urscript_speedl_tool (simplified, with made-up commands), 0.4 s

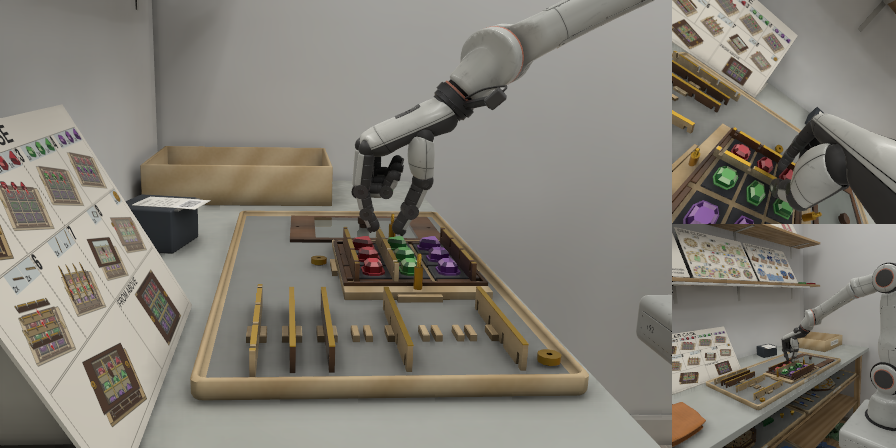R 80 244 1045, -8 100 2, -100 -8 2, 7, tips 21 45 177, 22 85 178, 9 62 102, -14 57 93, -30 56 83. Base. Camera 332, 0 23 97, 100 -2 0

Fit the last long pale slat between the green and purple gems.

speedl(in_tool([0.176, 0.102, -0.007, -0.02, 0.02, -0.02]), a=5)
rq_move(247)
set_thumb([0.000, 0.002, -0.001])
set_index([0.000, 0.000, 0.000])
set_middle([0.001, 0.000, 0.006])
set_ring([0.000, 0.000, 0.000])
set_little([0.000, 0.000, 0.000])
set_base([0.000, 0.000, 0.000])
